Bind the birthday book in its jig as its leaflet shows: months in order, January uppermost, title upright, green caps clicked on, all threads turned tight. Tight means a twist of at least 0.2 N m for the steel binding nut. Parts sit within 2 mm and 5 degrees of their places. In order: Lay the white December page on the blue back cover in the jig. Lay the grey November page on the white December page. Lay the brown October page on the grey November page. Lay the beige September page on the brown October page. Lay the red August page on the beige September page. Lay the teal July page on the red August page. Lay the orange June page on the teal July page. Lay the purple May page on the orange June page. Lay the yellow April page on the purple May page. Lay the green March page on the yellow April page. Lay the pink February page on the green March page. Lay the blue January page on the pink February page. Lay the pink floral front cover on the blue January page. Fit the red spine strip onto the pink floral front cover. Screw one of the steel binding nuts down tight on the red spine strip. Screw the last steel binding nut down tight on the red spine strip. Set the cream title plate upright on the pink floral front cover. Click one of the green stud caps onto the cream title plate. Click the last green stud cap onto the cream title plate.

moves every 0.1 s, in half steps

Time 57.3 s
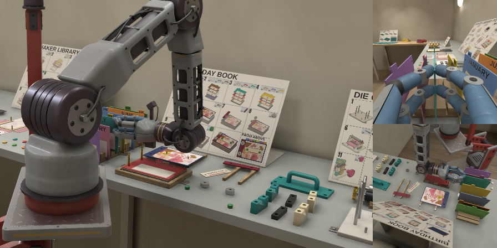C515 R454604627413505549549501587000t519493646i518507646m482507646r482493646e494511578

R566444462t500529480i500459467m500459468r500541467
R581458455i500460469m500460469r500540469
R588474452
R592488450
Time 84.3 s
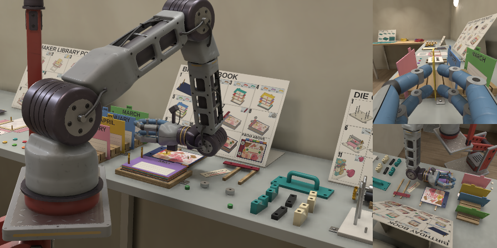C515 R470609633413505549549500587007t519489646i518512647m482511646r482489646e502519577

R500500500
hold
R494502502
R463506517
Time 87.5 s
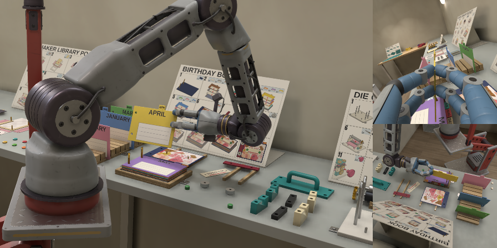C515 R498595615413507549549533581000t519495645i518506645m482506645r482494645e513509557

R514512471439506527500
R514518471440506529500
R513522472440506529500
R513526472439506527500
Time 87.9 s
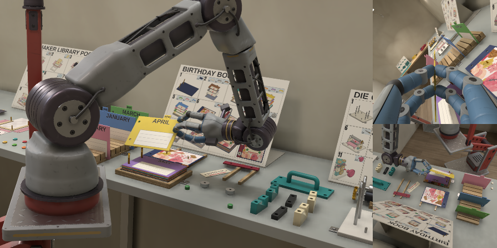C515 R501599608414511549540574554000t519495645i518506645m482506645r482494645e516510553

R514530474437506528500
R514536471437506528500
R514538471439506527500
R514538471439506527500
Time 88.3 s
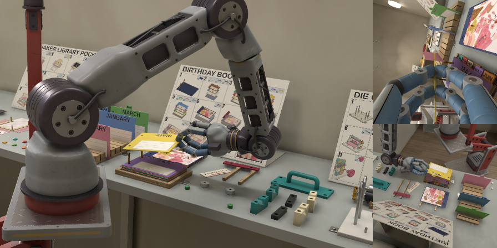C515 R504607602413516546522597507000t519495645i518506645m482506645r482494645e520514551

R512532478451504521500
R505522489476502511500
R499512498
hold
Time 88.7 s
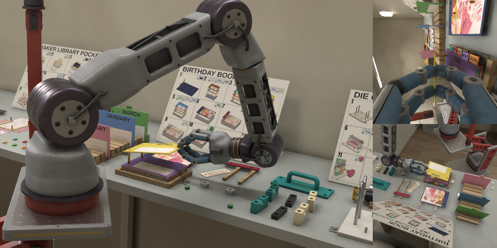C515 R505611599412517544514599491000t519495645i518506645m482506645r482494645e522517551

R501500502
hold
R500500500
R499502498
R499504498499502498500
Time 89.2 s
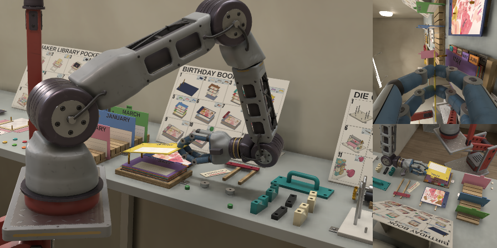C515 R505611599412517544514599491000t519495645i518506645m482506645r482494645e522518551

R498506501
R498506501
R498508501
R498506501
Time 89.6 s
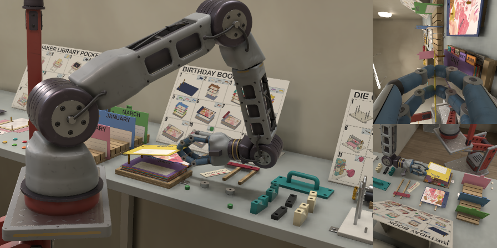C515 R505613600413518545515598491000t519495645i518506645m482506645r482494645e523518551

hold
R498504501i500459467r500539470
R497504499
R499504498
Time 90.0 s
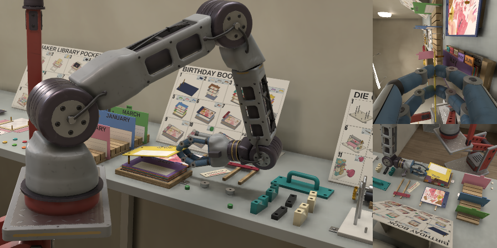C515 R505614600413518545515598491000t519495645i518506645m482506645r482494645e523519551

R501502497
R502504499
R502508499
R500514500499500498500
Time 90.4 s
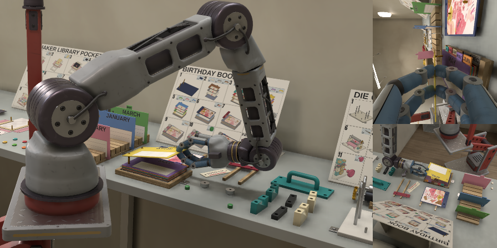C515 R505615600413518545515598491000t519495645i518506645m482506645r482494645e523519551

R500516500498500497500
R498518501497500495500
R500514500
hold
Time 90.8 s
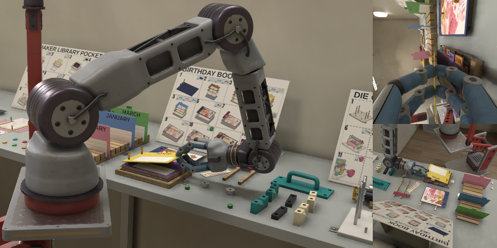C515 R505618600413520545517598489000t519495645i518506645m482506645r482494645e524521552

R500502500
hold
hold
Rt500515492i500476486m500478488r500522488
Rt500501500i500499500m500499500r500501500
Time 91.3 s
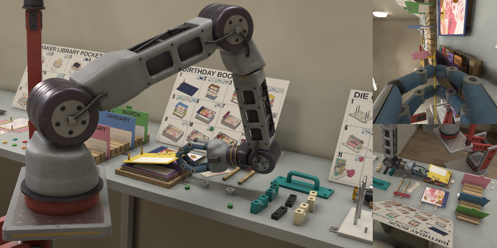C515 R505618600413521545517598489000t519494645i518506646m482506645r482494645e524521552

Rt500499500i500501500m500501500r500499500
hold
Rt500500499i500500499m500500499r500500499
Rt500500499r500500499
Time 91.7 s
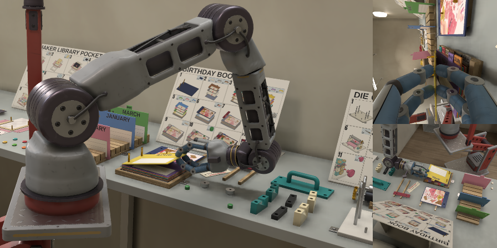C515 R505618600413521545517598489001t519492646i518509646m482509646r482492646e524521552

Rt500500499i500500499m500500499
Rt500500499
R512498489
R534496475
R542490469
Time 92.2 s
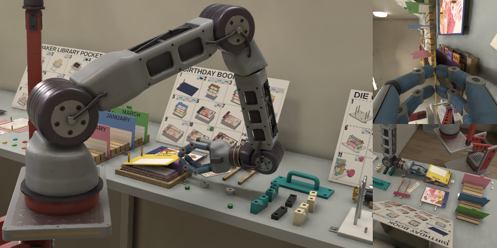C515 R506618598413521545518598489002t519491645i518509645m482509645r482492645e525521550

R535478474t500500501i500501501m500501501r500499501
R518466505514498493500t500498501i500502501m500502501r500498501
R500456550541494482500t500498501i500502501r500498501
R487454584560492474500t500498501r500498501
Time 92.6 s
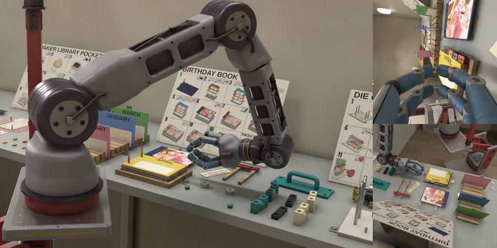C515 R512611599414520546524597502004t519490646i518510646m482510646r482490646e524518548

R481456593564492474500m500501501
R479464594564492474500t500499501
R476476596561494473500i500501500r500499500
R471488597560494474500
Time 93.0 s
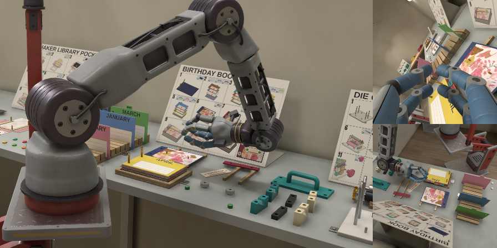C515 R508604619414515549540579546006t519489647i518511646m482511647r482489647e517517558

R467496597556494476500
R463504600556494476500
R461508599555494477500
R458512598555494477500
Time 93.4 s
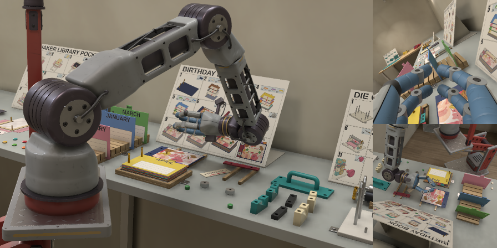C515 R500604640414510549548545575007t519489647i518511646m482511647r482488647e512523571

R457516597553496479500
R448522588549496479500
R437528574544496483500
R444526552533498488500
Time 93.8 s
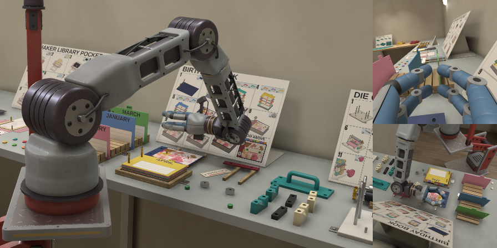C515 R491607657413506548549512587007t519489647i518511646m482511647r482488647e505533582

R471516525
hold
hold
hold
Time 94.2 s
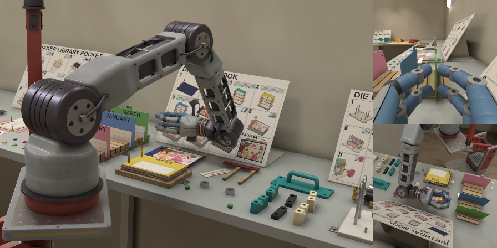C515 R485610662413504548549501587007t519489647i518511646m482511647r482488647e503535585

R467504520
R435510536
R437510535
R463504520
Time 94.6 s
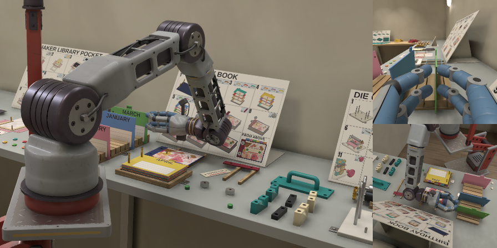C515 R476611667413504548548501587007t519489647i518511646m482511647r482488647e497535589

R484500508
hold
R500500500
hold
Rt500502500i500499500m500498500r500502500
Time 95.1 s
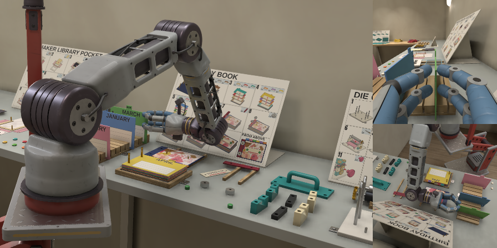C515 R474611668413504549549501587007t519489647i518511646m482511647r482488647e496535590

Rt500505500i500496500m500494500r500505500
R499500498t500505500
Rt499505500i500496501m500494500r500505500
Rt499501500i500495500m500499499r500502500
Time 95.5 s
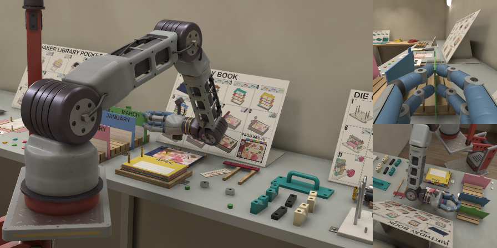C515 R474611668413504549549501587000t519493648i518509647m482508648r482492647e496535590

Rt500512494i500484492m500481490r500517492
Rt500524485i500468478m500465476r500532478
Rt500532477i500459467m500456465r500542466
Ri500460468
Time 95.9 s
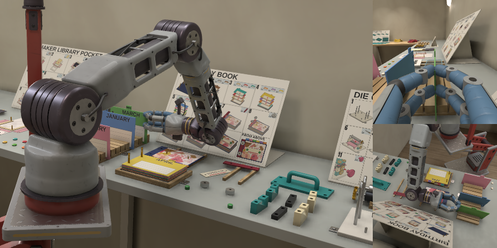C515 R474611668413504549549501587000t518495646i518506646m482506646r482494646e496535590

R502494499t500530479r500540468
R503484498
R514464493
R529448485
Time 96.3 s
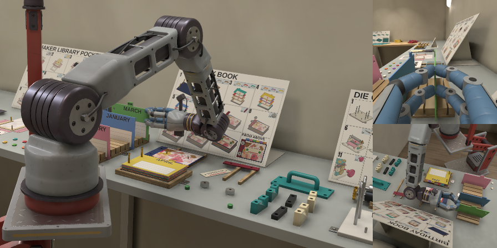C515 R476606667413504549549501587000t518495646i518506646m482506646r482494646e496532588

R550438474
R568444461
R581458455
R588474452
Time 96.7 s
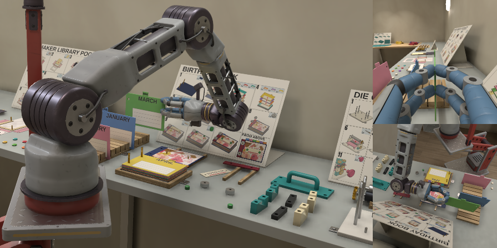C515 R490596659413504549549501587000t519495646i518506646m482506646r482494646e502525581

R592490450
R591496448
R580500446492500503500
R563498443481502508500
